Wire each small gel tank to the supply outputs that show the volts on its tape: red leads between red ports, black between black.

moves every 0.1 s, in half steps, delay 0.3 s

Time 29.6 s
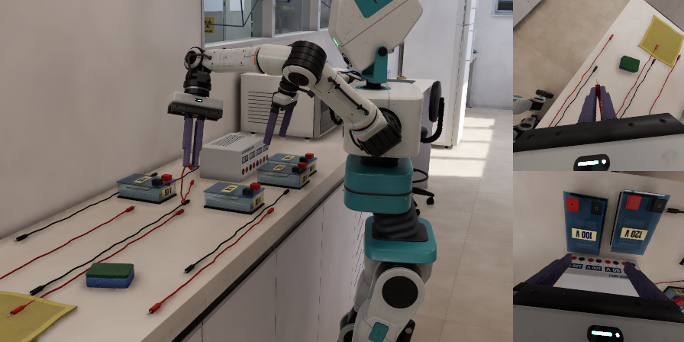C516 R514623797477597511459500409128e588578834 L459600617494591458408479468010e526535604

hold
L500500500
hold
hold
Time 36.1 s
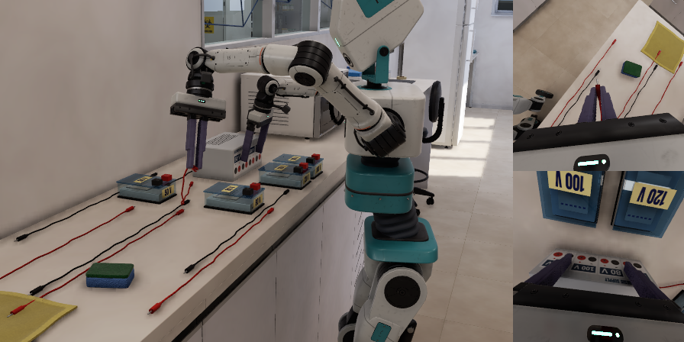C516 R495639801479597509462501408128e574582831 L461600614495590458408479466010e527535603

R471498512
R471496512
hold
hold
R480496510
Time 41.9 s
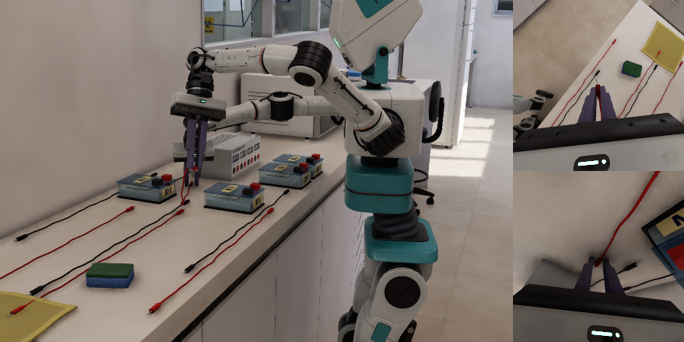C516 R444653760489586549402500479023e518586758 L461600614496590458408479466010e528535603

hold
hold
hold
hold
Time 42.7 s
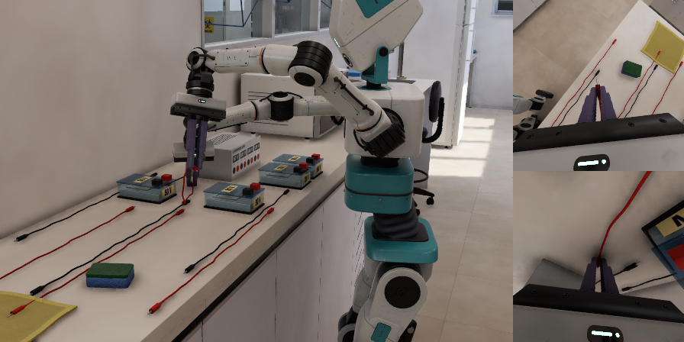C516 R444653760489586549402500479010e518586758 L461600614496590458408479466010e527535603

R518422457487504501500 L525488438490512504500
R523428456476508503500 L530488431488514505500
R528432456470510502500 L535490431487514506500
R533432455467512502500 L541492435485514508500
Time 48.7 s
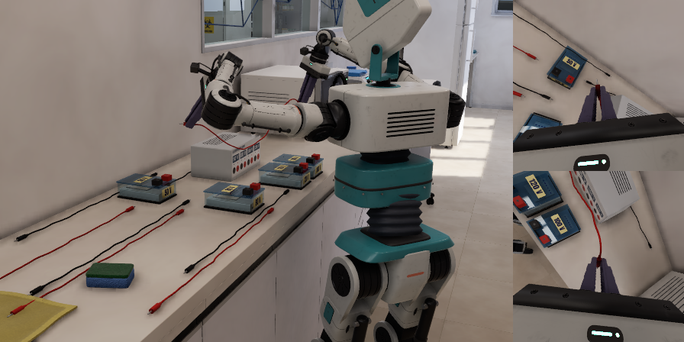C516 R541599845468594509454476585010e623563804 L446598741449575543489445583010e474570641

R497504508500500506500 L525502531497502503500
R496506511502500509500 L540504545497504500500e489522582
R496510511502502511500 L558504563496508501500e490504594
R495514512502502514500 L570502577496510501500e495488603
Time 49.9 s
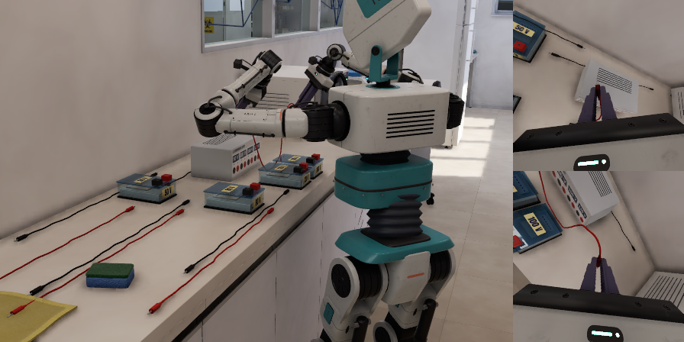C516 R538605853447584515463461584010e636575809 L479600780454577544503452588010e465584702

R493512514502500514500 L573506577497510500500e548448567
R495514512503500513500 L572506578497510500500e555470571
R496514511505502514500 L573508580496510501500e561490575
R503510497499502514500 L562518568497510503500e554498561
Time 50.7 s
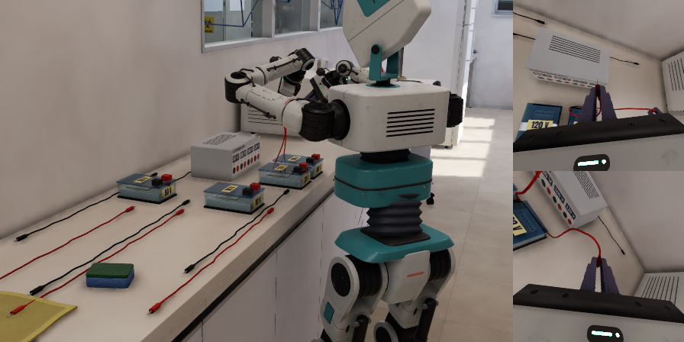C516 R537611857431570519474451583010e647586810 L511604814457579544516459590010e486567734

R537498422461500505500 L468562464496508498500
R535498413466500506500 L470558463494508500500
R531498406471502510500 L474552467494508502500
R526498400477504513500 L478544472494508502500e475516469
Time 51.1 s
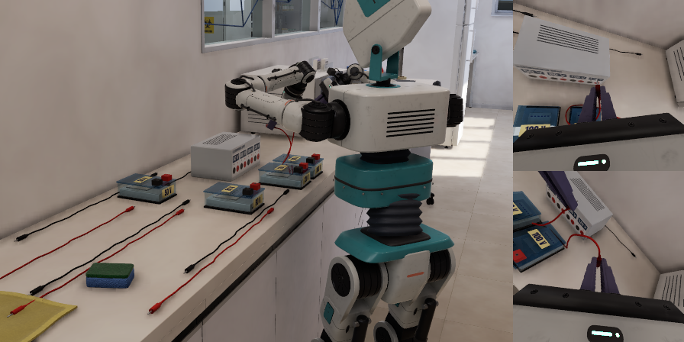C516 R544612845426567506478467592010e657590810 L511616814460580545524461589010e483573733

R519500395479504513500 L481534479494508502500e482508473
R516500395482504513500e555514478 L484528482496508501500
R512500399482504513500 L487524485496508501500
R510496414487504512500 L489518488496506501500
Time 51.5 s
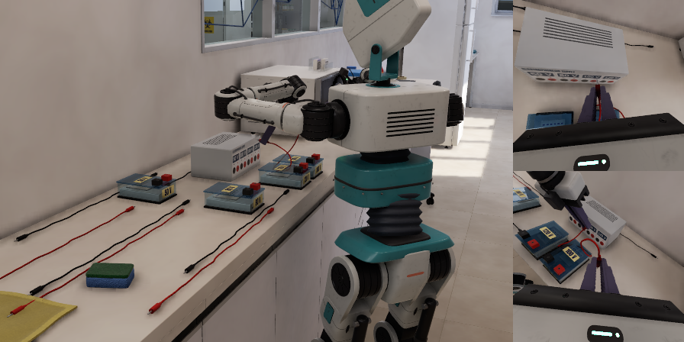C516 R550611825421561494483487598010e671595806 L505627806462581545530465589010e476579725

R507502438490502509500 L492518491496504501500
R504500465 L495510494
R502500485496500501500 L497504497
R502500493 L499502499
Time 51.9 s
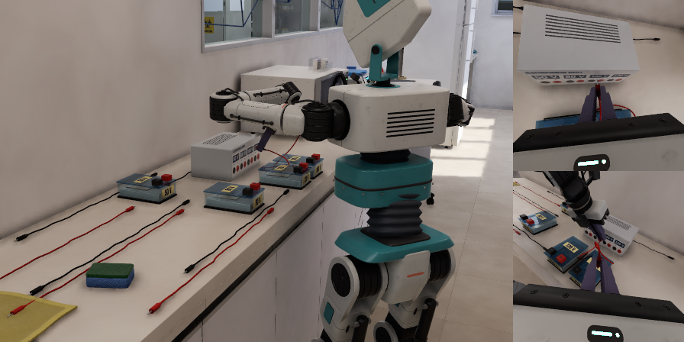C516 R553611803415552491487497599010e682597801 L502633803464582544535468588010e473580720

hold
hold
R499504501 L501500501500502500500
R498520504 L501506504500502497500
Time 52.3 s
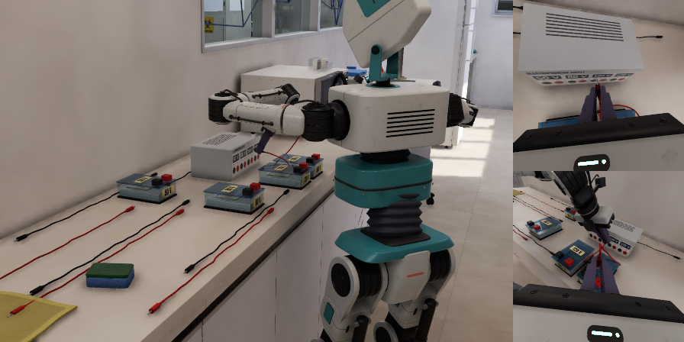C516 R554611798414550489488500599010e684598800 L501634802464583544536469588010e473581719

R498540510 L502514509499502496500
R496556514501500501500 L503520513496502493500
R496564514 L506524516496504490500
R499560508 L509530519496504490500
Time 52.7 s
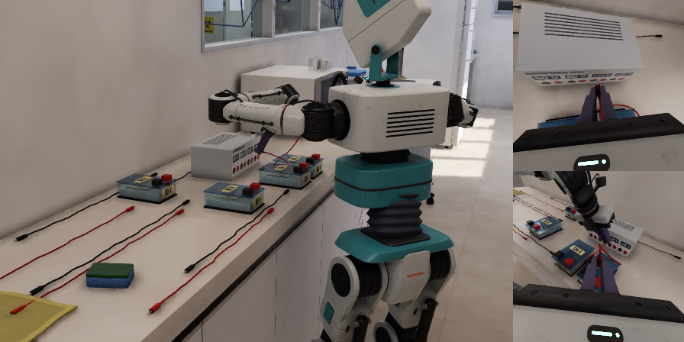C516 R554613799414550489488500599010e684599800 L501635802465583544537469588010e473581719

R500550503 L507532520496504490500
R501538501 L507530520496504490500
R501528499 L506526519496504490500
R504530499499500496500 L499518514499502493500
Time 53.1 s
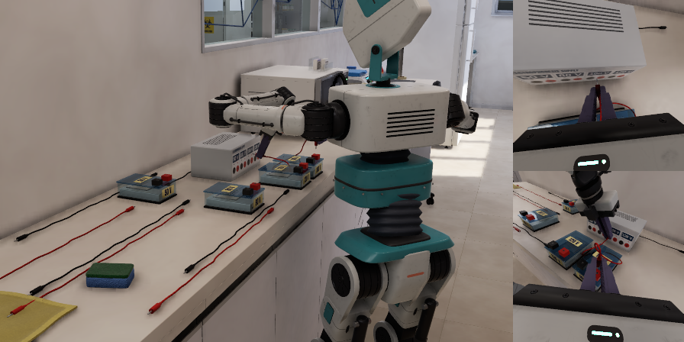C516 R553626801414550489488500599010e685604798 L503640806472586542537469588010e473584720

R503538497499498493500 L492510509499500496500
R506538498499498493500 L488504508
R509538498499500493500 L488500505
R504540496499500490500 L488500505
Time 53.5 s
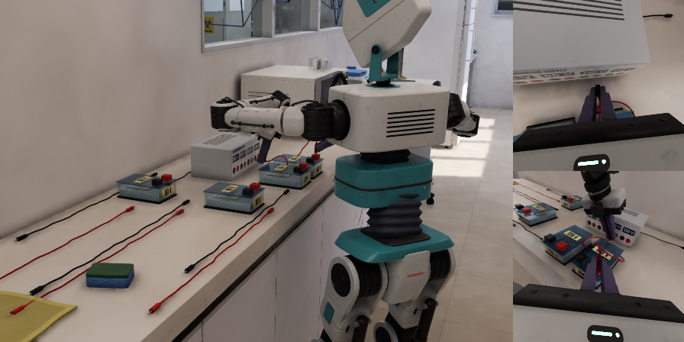C516 R554632802414549490488499599010e686606797 L504646810479589540537469588010e474587721

R502538496 L487502506
R500530497
R500520497496498490500 L493500504
R502514496496498493500
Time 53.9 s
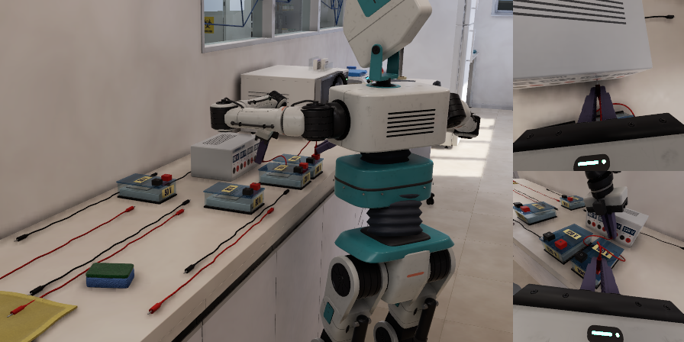C516 R554633802413548491488498599010e686607796 L502646811480589540536469588010e474587721

R502508496
R502506496499500496500
hold
hold
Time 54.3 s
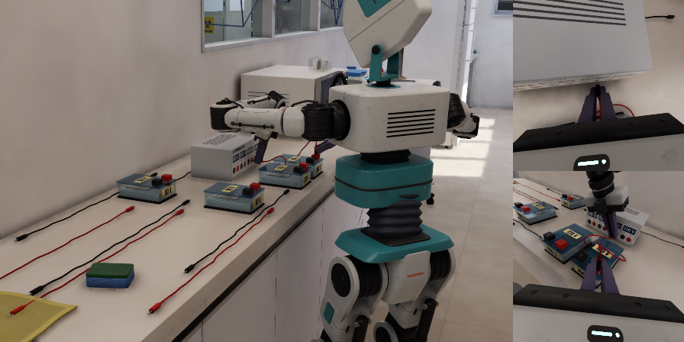C516 R553633802413549490488499599010e686607796 L501646811480590540536469588010e474588721

R500506497497498497510
hold
hold
hold
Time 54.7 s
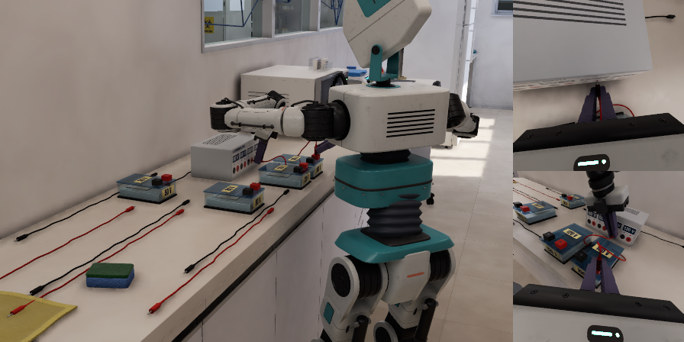C516 R553633802413549491488499599010e686607796 L501646811480590540536469588010e474588721

R499502499
hold
hold
hold
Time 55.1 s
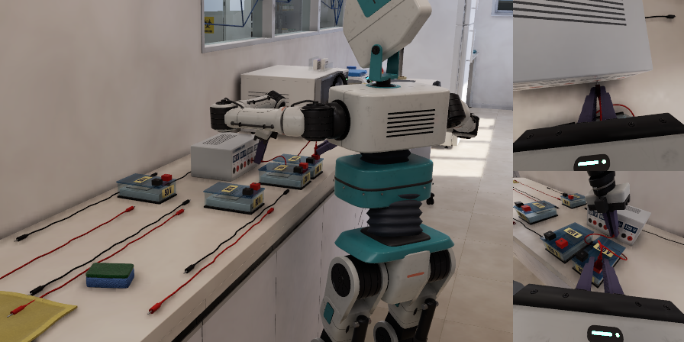C516 R554634801414550489488500599020e685607796 L501646811480590540536469588010e474588721

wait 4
R503498500
R515486502
R528472505
R531456505
R527440503
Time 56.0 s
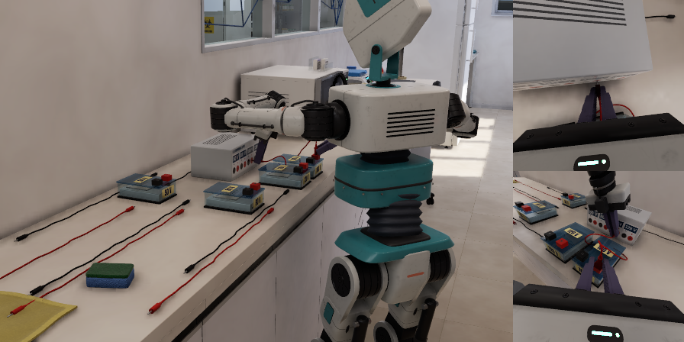C516 R554634801414550489488500599020e686607796 L501646811480590540536469588010e474588721

R514420507e508462506
R499410514
R468432533500498500500
R439462551500496500500
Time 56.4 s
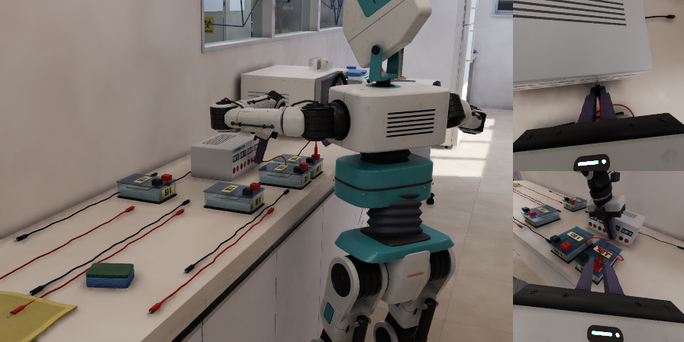C516 R560624802414550489488500599020e691602795 L501646811480590540536469588010e474588721

R423484560500494500500
R415498561500494500500 L494500502501500501500
R411506557
R408506550501498501500
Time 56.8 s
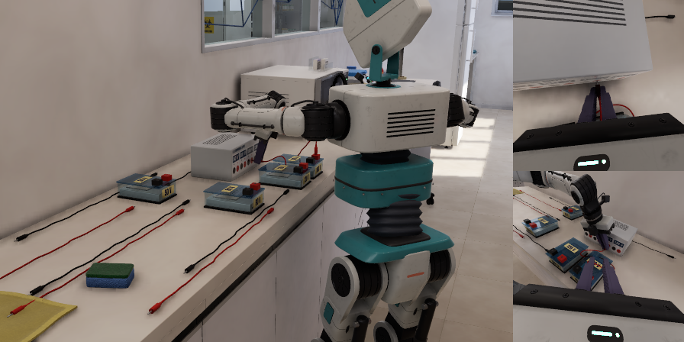C516 R554609809414550488486500599020e682598801 L501646811480590540536469588010e474588721

R403506538501496501500
R399506528501496499500
R396506515501498499500
R395506505501498501500
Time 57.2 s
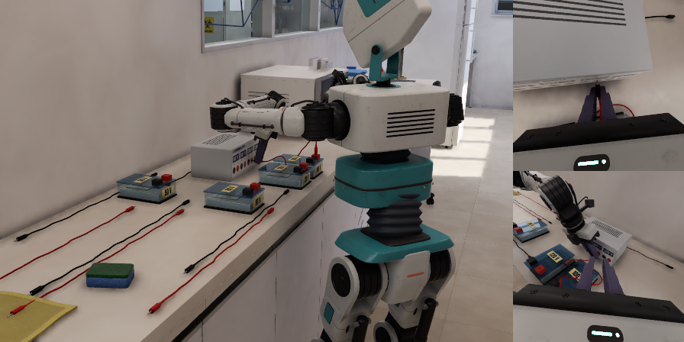C516 R535609821415550484482500598020e660599808 L501646811480590540537469588010e474588721

R395508499501498501500
R395508496501498501500
R400514495501498501500
R412526495500498500500
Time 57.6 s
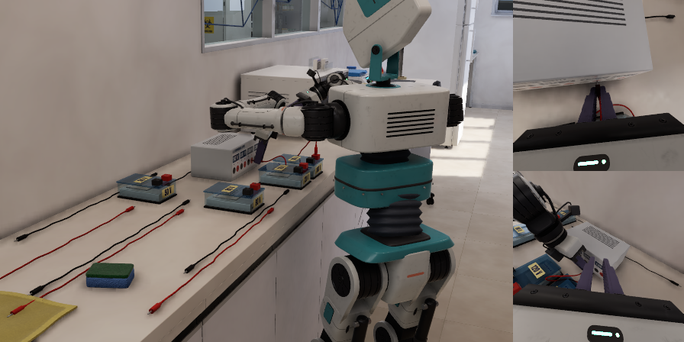C516 R512610824416550480478500597020e635597808 L501646811480590540537469588010e474588721

R448542498501498499500
R481554503
R498554504501500501500
R500544503 L493500504
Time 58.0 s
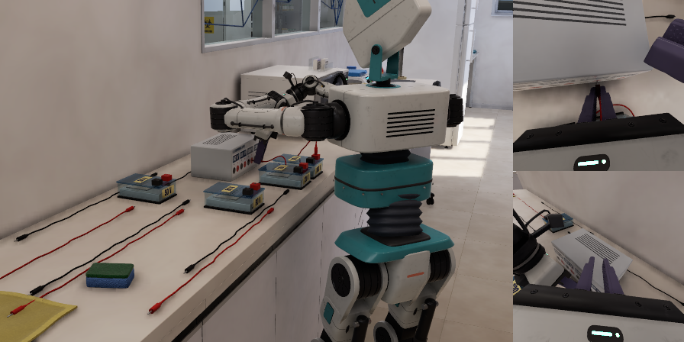C516 R491613823416550477474501597020e612593801 L501646811480590540537469588010e474588721

R499540501 L481498506503498503500
R499536501 L470496511502498506500
R501538501 L464494513
L461494516502496506500
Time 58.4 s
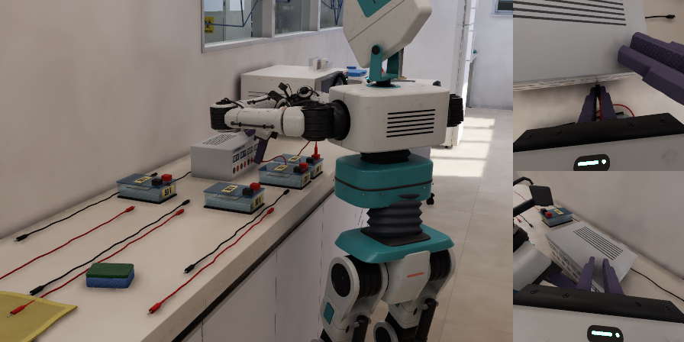C516 R489623823416550477473500596020e609597798 L501646811480590540537469588010e474588721

hold
L469496514
L478498509
R500536506 L485498508504498504500
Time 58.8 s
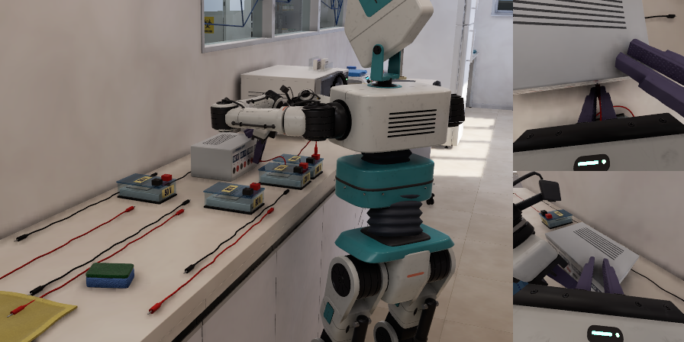C516 R489623822415547477474500596020e609599798 L499646812481590539537470588010e474588721

R500516506 L490498504
R501498504 L494498502501498501500
R501494501 L496498501
hold
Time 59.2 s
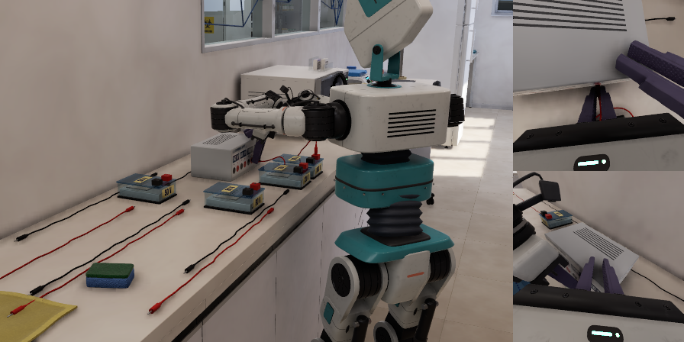C516 R489623823414546477474500596020e609599798 L499646812480590540537469588010e474588721

R500498500
hold
R500498500 L496498501501500501510
R510494502502500496500 L496498501501500501507
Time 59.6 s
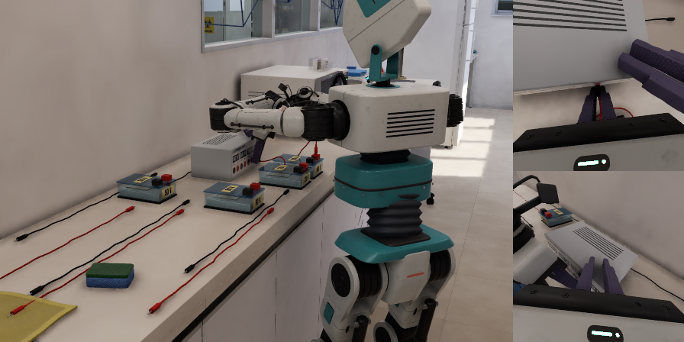C516 R489623823416550477474500596020e609597798 L499646812480590540537469588010e474588721

R523490501505498493500
R537486502506496492500
R546484504506496489500
R556478506508496485500
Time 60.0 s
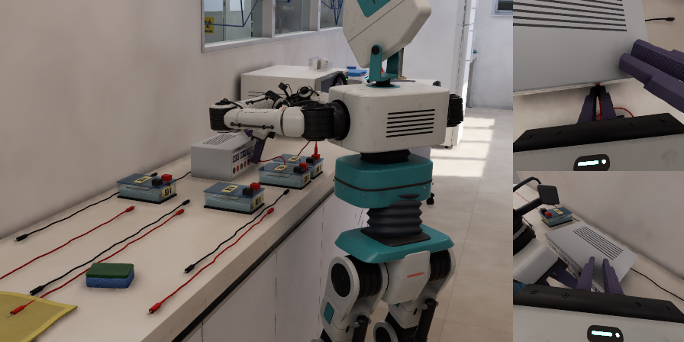C516 R490622823417551477474500596020e609596799 L498646812480589540537469588020e473588720

R562474504510494484500
R566474506511492482500
R567478510510492481500 L501498499
R567480513510492481500 L505484493
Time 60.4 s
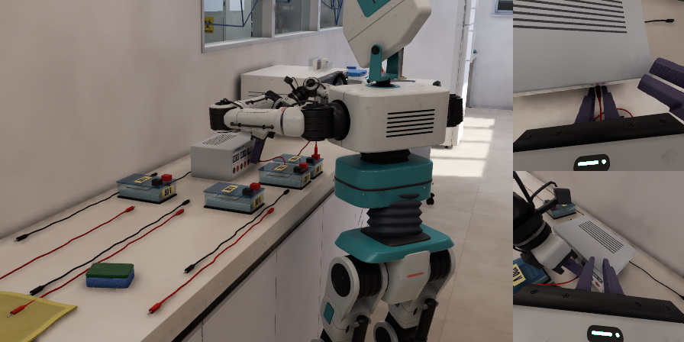C516 R500618824422559478471497596020e617593803 L498646812480589540537469588017e473588720

R567484515510492481500 L507464483500498500500e496476496
R561488518510492481500 L509444474497492500500
R554492516511492479500 L505430466496484498500
R546494516514492480500 L500420460495476497500
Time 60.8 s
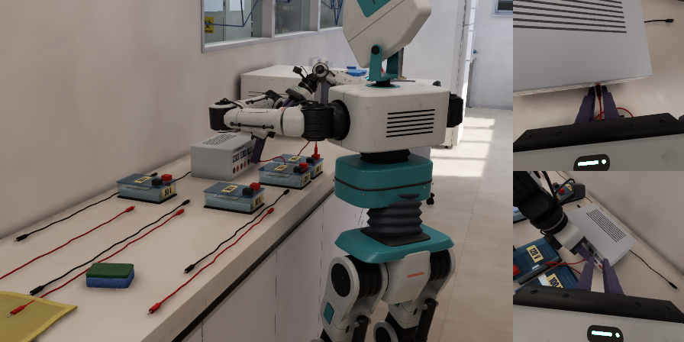C516 R514613826432571480465493593020e625585807 L499644812480589540537469588017e473587720

R539496517514492480500 L493416456493468498503
R537498518511492479500 L484422455492466499500
R538500519511494479500 L470436454490464498500
R538502519513494478500 L452454455492464497500e497470487
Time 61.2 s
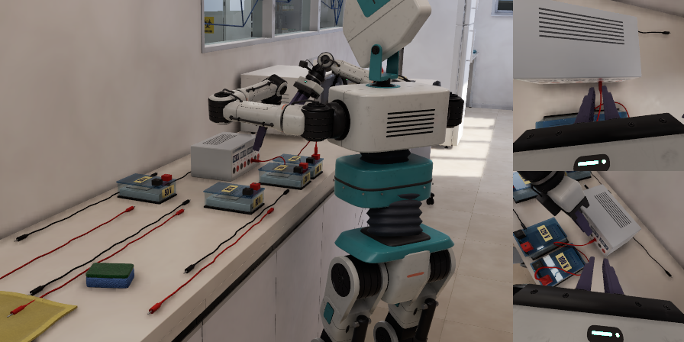C516 R527611830445581483459491591020e627579808 L499630805476590536526470592017e473580719

R536502519513492478500 L433472455493464498500e490468474
R534504521513492478500 L418488455492466499500e485472462
R535506522513492478500 L409496458492466497500e485482462
R537506524513492478500 L408500459492466497500e488482465
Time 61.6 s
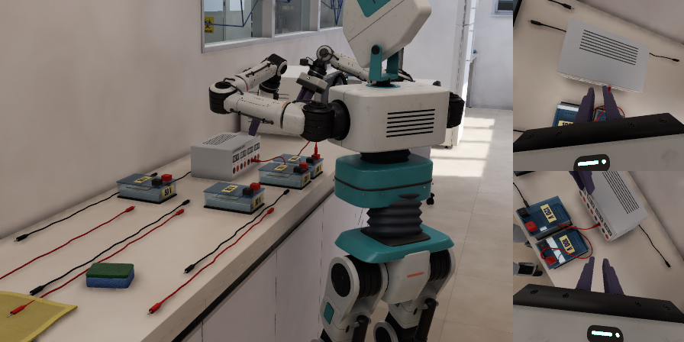C516 R535611834459590488452490587020e625573806 L493615794470592523500476597020e473572718

R535506525513492478500 L408500459492466499500e490486471
R535506525514492480500 L409500458493466498500e490496474
R537506524513494481500 L408500456493466498500e491502478
R538506525511494479500 L408500456492468499500e494504484
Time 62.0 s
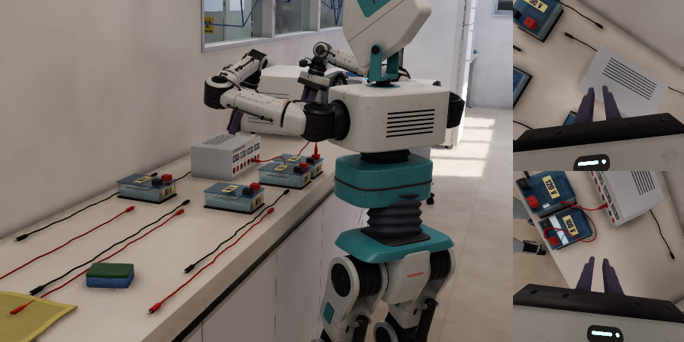C516 R543612839475597495445490583020e622568804 L474614785467594509474482595020e470567710

R537506526513492478500 L409502458492468499500e496504493
R535506525513492478500 L412508458492466499500e499504499
R537506524513492478500 L416514459493466501500e500506503
R537506524514492480500 L427524460494466500500e500508506
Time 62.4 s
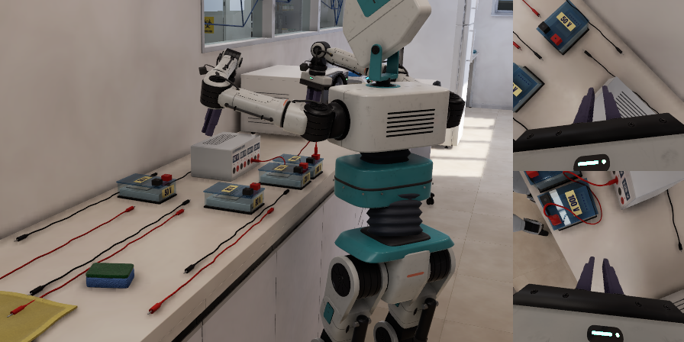C516 R552613844490599503439491579020e619566803 L453613775469595495450488586020e468567706

R535506525513492481500 L437536462493466498500e502512511
R538506525511494479500 L447550464492466499500e503518516
R535506522511494479500 L457564466492466499500
R531506520513494481500 L468572470493466501500
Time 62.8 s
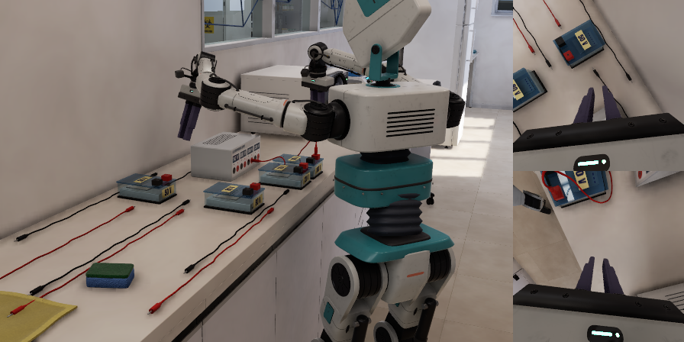C516 R559614849506599513433494574020e618565802 L435617766473595482429493571020e468568706

R527504519510494484500 L479574473494470500500
R522502516508496488500 L489562478496478498500
R515502511506496492500 L494546487497484500500
R510502505503498495500 L498524494
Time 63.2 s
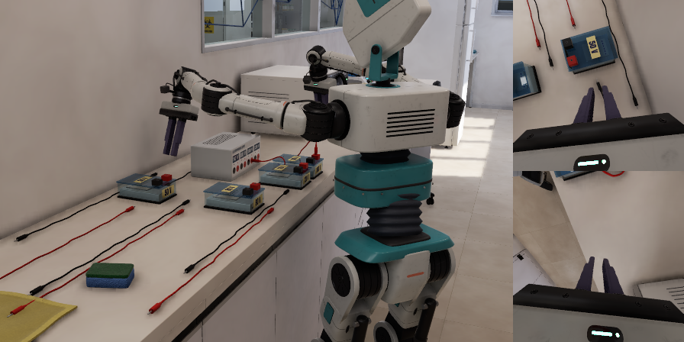C516 R567616855520595523429498570020e618565802 L425630758481593470413498550020e469574710

L500508497500498500500
R500500500 L500502500500498500500
hold
hold
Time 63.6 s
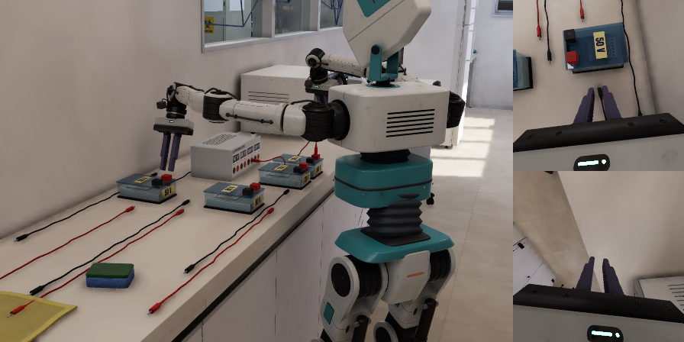C516 R571616857526593528427500568020e619565802 L424641755486593465408500538020e469579712

hold
L500516503
L500534506
L501542507500498500500
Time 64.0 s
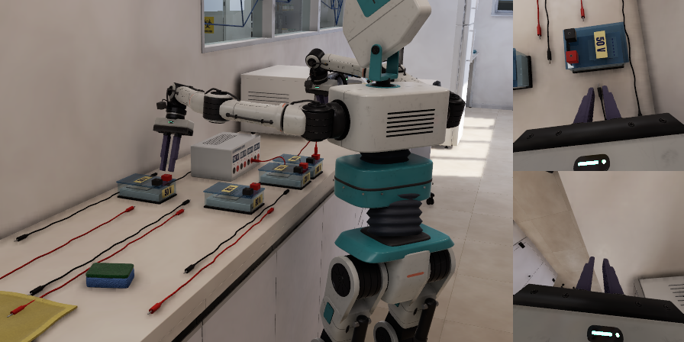C516 R571616857526593527427500568020e618565802 L424641755486593465407500537020e469579713

L501542507
L501540504
L500534500
L500518500
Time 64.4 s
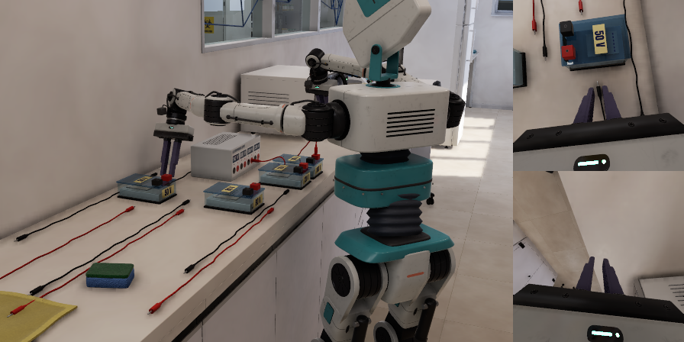C516 R571616857526593527427500568020e618565802 L424647756486593465407500536020e470582714

hold
hold
L500500500500500500480
hold
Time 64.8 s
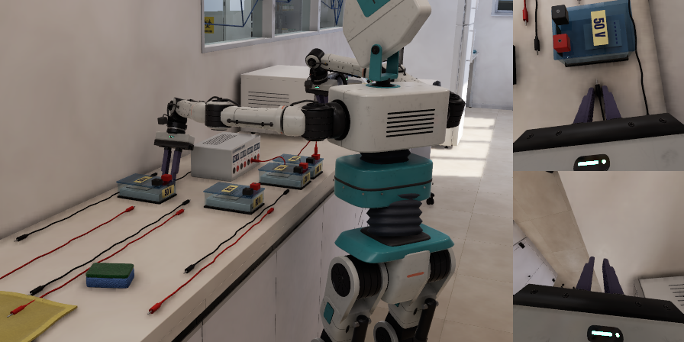C516 R571616857526593527427500568020e618565802 L424654756487593465407500536020e470585715

hold
hold
hold
hold
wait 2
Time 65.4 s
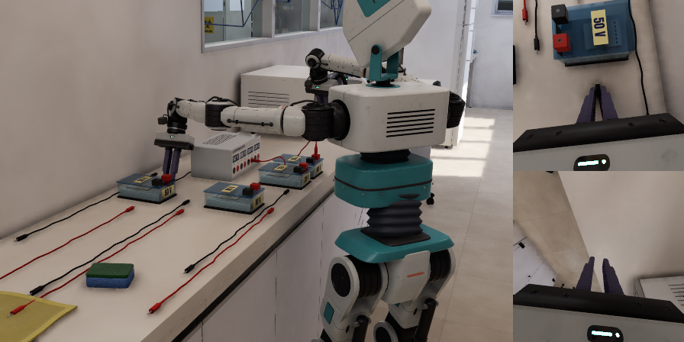C516 R571616857526593527427500568020e618565802 L424654756486593465407500536011e470585715

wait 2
L500480500
Re500500500 L503456500e496472493
L518434503503504500500
L538422504506508500500
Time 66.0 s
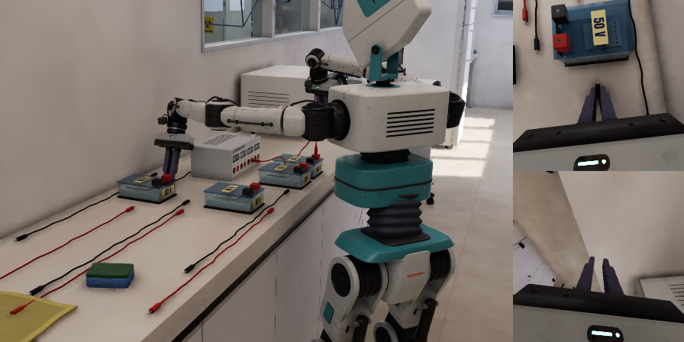C516 R571616857526593527427500568020e618565802 L424654756486593465407500536010e470585715

L558424505508512501500
L572430506508514501500
L579434508511516501500
L583436509511516501500e494466463
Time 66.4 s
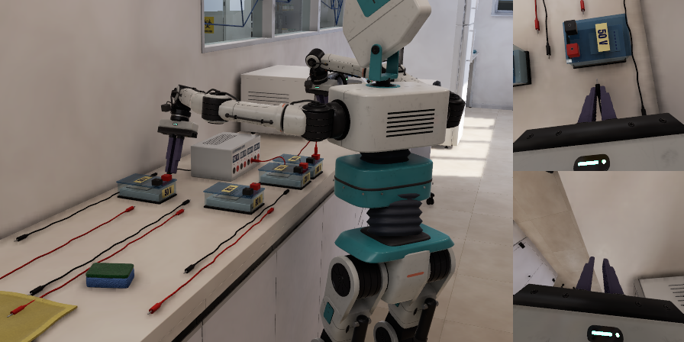C516 R571616857526593527427500568020e618565802 L428641757485593468408498539010e468578710

L583436509510516499500e502448475
L583434509510516499500e506444476
L580436509510516499500e510440478
L573442507510516499500e514438482
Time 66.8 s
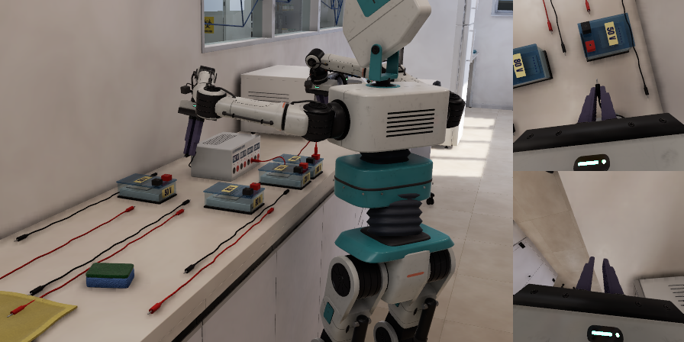C516 R571616857526593527427500568020e618565802 L445626759479595478414492550010e465572699

L561454505507512499500e514450485
L544466504506508500500e512464492
L522482504e507480496
L507496502501502499500
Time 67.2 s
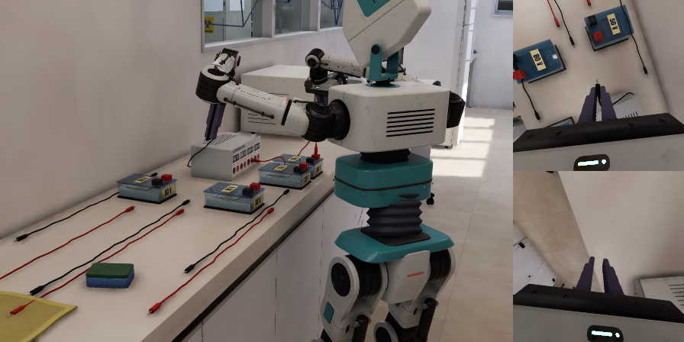C516 R571616857526593527427500568020e618565802 L462612760476596489421487560010e467559694

hold
hold
hold
B500500505
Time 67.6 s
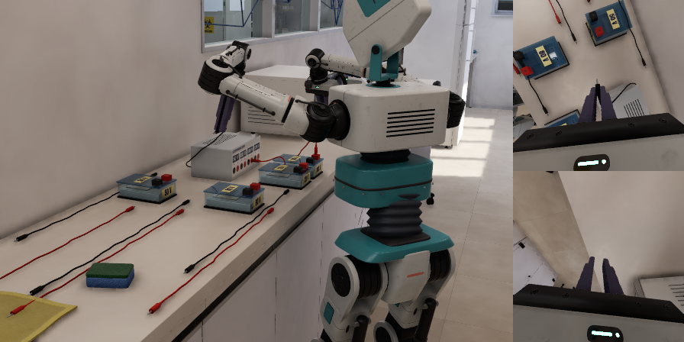C516 R571616857526593527427500568020e618565802 L468607761476597492423486562010e469554693

B500500513
B500500523
R496500498 L499500499 B500500532
B500500540
